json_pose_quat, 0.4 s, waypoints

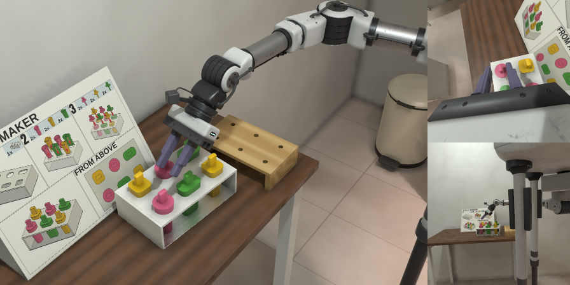R 325 738 186, -29 66 -70, 91 40 0, 31. Base. Camera -527 980 998, 71 -29 -65, -38 -92 -1
{"arm": {"position": [0.325, 0.738, 0.186], "rotation": [0.327, -0.502, -0.772, -0.213], "gripper": 0.031}, "base": [0.000, 0.000, 0.000]}

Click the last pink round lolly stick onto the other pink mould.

{"arm": {"position": [0.334, 0.717, 0.226], "rotation": [0.327, -0.502, -0.771, -0.214], "gripper": 0.080}}
